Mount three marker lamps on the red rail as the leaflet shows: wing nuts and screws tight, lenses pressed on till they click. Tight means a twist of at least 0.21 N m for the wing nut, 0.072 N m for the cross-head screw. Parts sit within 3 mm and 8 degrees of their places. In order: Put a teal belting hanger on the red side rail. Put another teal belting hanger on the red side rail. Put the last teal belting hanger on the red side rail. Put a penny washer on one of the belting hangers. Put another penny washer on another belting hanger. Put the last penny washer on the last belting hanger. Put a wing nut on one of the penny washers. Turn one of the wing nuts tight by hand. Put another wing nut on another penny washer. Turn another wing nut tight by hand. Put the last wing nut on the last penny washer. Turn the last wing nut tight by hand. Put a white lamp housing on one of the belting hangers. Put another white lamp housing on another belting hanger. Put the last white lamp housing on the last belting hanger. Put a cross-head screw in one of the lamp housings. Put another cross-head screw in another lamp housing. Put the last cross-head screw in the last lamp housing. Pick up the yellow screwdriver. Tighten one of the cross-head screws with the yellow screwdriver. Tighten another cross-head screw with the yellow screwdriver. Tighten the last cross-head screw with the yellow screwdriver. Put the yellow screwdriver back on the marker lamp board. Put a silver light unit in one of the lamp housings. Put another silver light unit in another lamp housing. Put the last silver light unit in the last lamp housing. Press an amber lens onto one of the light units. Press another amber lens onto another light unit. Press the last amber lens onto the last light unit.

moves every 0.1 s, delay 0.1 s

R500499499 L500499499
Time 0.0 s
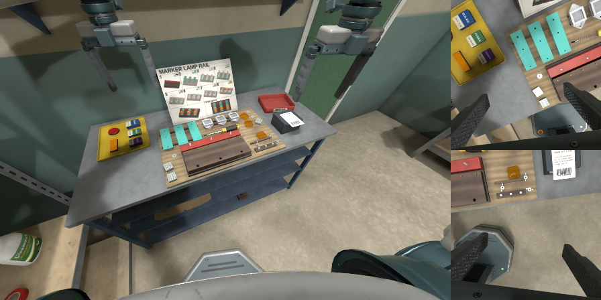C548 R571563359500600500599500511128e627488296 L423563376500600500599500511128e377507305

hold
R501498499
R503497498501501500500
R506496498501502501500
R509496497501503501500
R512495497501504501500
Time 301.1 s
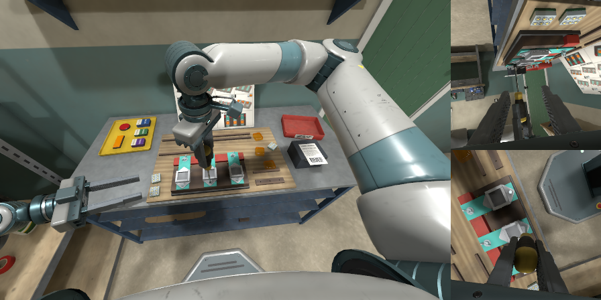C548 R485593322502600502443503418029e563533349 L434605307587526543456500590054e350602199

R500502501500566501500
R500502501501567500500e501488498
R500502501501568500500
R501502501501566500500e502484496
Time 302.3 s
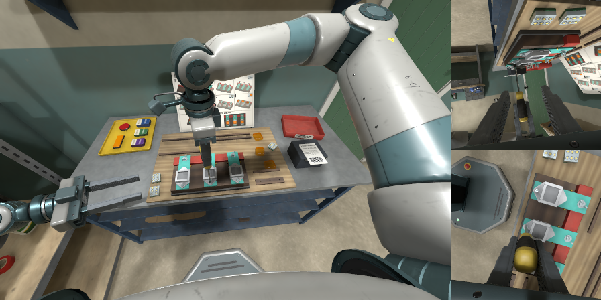C548 R485593323499600498498502600029e568519345 L434605307587526543456500590054e350602199

R502502499500567500500
R503502499500568500500
R503502498500568500500
R503502498500568501500e499477490
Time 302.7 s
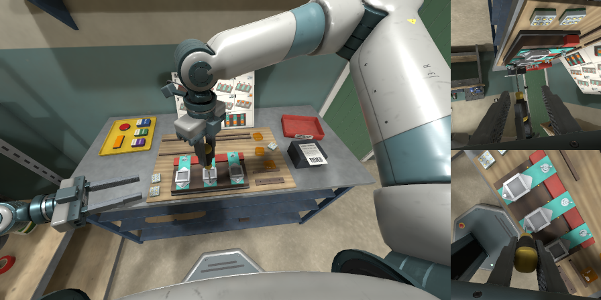C548 R485593323498600499566502575029e568513343 L434605307587526543456500590054e350602199

R502502498500567500500
R501502498500567500500
R501502498500566500500
R501500498500546501500e494479489
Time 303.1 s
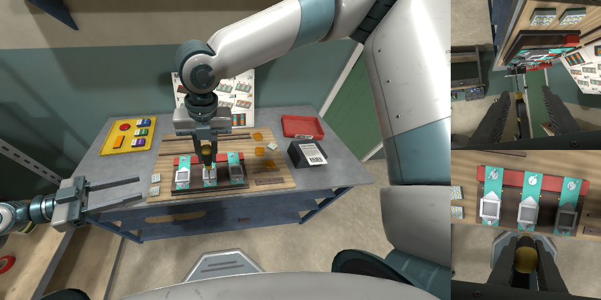C548 R486593323498600501599502488029e567502338 L434605307587526543456500590054e350602199

R502497498500517501500
R501496499500482501500e502499499
R501497500500455500500e505513507
R501498500500439500500
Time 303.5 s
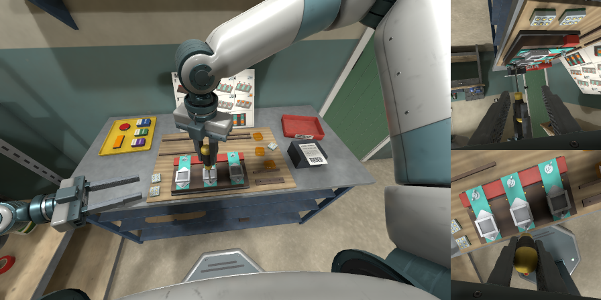C548 R486593322497600501597503476029e568500337 L434605307587526543456500590054e350602199

R501499500501433500500
R500499501501432500500e502526512
R500499501501432500500
R499499500500432500500
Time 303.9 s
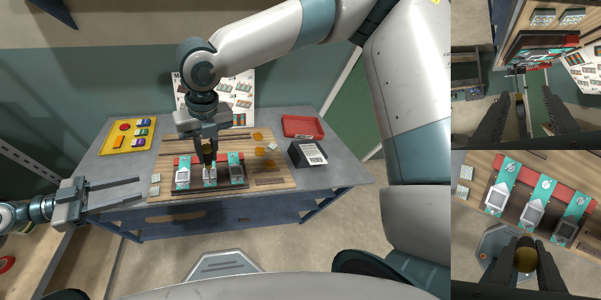C548 R485592323497600499582503557029e569510342 L434605307587526543456500590054e350602198

R500500499500432500500e496523509
R500500499501432500500
R500499499501432500500
R499499498501432500500
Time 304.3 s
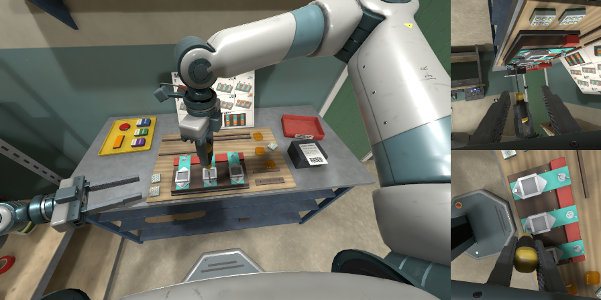C548 R485593323499600498510503599029e568518345 L434605307587526543456500590054e350602198

R500499498500432499500e491517506
R500500498500432500500
R500499498501432500500
R501500498501432500500
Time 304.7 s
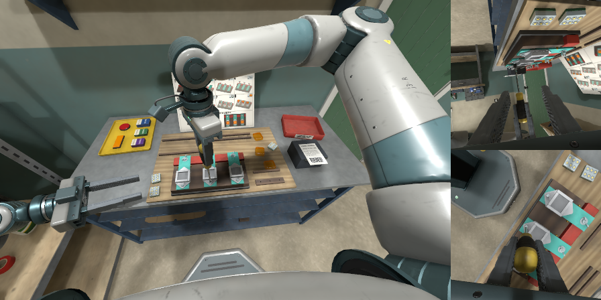C548 R485593322501600497431503572029e565525347 L434605307587526543456500590054e351602198

R501499497501432500500e493515504
R501499498500432500500
R501499498500432500500
R502499498500432500500
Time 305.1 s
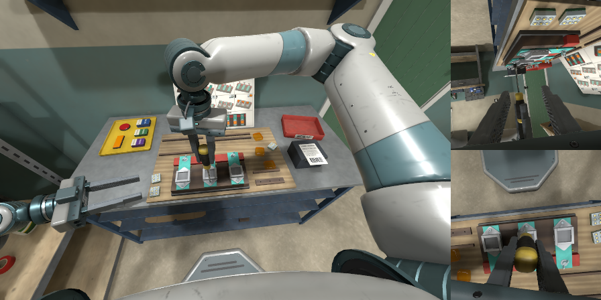C548 R485593322502600500400502504029e564529348 L434605307587526543456500590054e351602198

R502500498500431500500e497513502
R502499498500431500500
R503500498500434500500
R502501498500458500500
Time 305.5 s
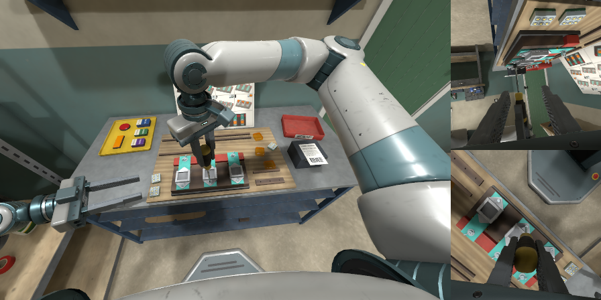C548 R485593322502600502441502419029e563536349 L434605307587526543456500590054e351602198

R501504499500488500500
R501504499501505500500
hold
hold
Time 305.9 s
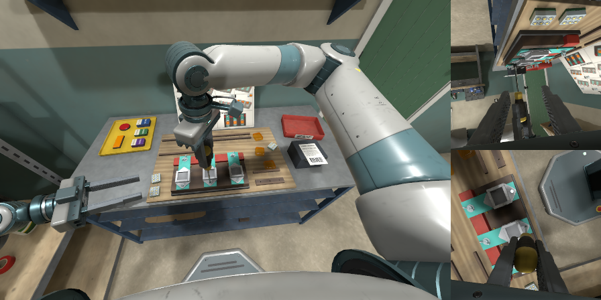C548 R485593322502600502459503409029e562537350 L434605307587526543456500590054e350602198

hold
R501502500500524500500
R500502500500547500500
R500502500500562500500
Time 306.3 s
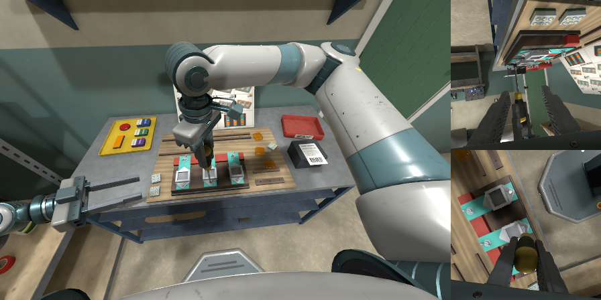C548 R485593322502600502444503417029e562536350 L434605307587526543456500590054e350602199

R500502500500565500500e502487498
R500502500500566501500
R501502501500567501500
R501502501500567500500
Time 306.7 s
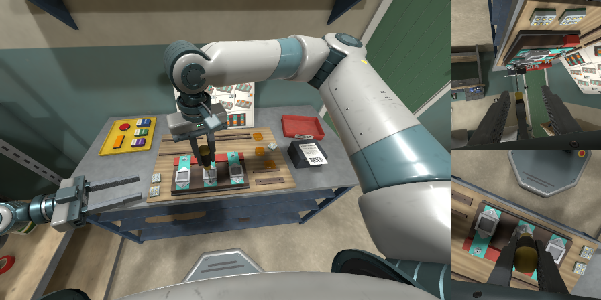C548 R485593322503600500404503474029e563532349 L434605307587526543456500590054e350602199

R501502501500567500500e504486497
R501502501500566500500
R502502500500566500500
R502502500500566500500e506485496
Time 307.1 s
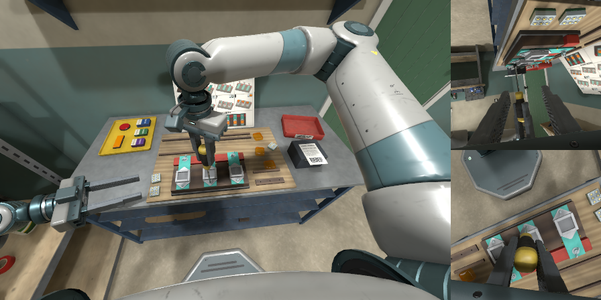C548 R484593322502600498416503554029e565527348 L434605307587526543456500590054e350602199

R502502500500567500500
R502502500500567500500
R502502500500567500500
R503502500500566500500e505482494
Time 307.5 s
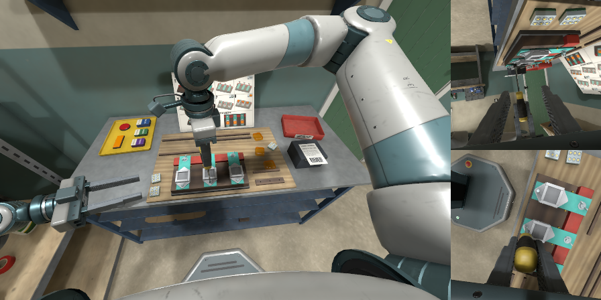C548 R485593323500600497483503599029e567521346 L434605307587526543456500590054e350602199

R503502499500566500500
R503502499500566500500
R503502499500564500500e501479492
R502502499500551500500
